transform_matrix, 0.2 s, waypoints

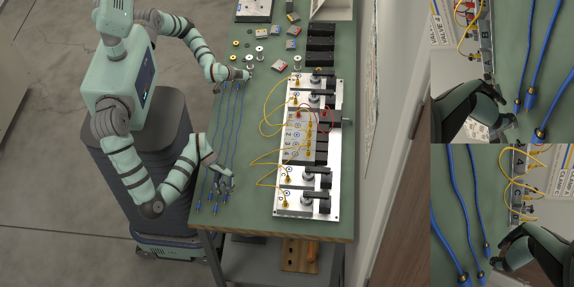R 361 -244 35, 1 -71 -71, 100 1 0, 11, tips 13 23 104, 13 56 105, 5 36 62. L 360 330 34, 0 71 -70, -100 1 0, 11, tips 13 -23 104, 13 -56 105, 5 -37 62. Base. Camera 687 -1132 1615, -20 56 -80, 98 16 -13
right matrix: -0.002 1.000 0.006 0.361 0.706 0.006 -0.708 -0.244 -0.708 0.003 -0.706 0.035; gripper: 0.011; thumb: 0.013 0.023 0.104; index: 0.013 0.056 0.105; middle: 0.005 0.036 0.062
left matrix: -0.004 -1.000 0.003 0.360 -0.703 0.006 0.711 0.330 -0.711 0.001 -0.703 0.034; gripper: 0.011; thumb: 0.013 -0.023 0.104; index: 0.013 -0.056 0.105; middle: 0.005 -0.037 0.062
base: 0.000 0.000 0.000

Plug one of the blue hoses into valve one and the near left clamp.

right matrix: -0.002 1.000 0.006 0.361 0.707 0.006 -0.707 -0.244 -0.707 0.002 -0.707 0.022; index: 0.013 0.056 0.106
left matrix: -0.008 -1.000 0.009 0.361 -0.708 0.012 0.706 0.331 -0.706 -0.001 -0.708 0.021; gripper: 0.010
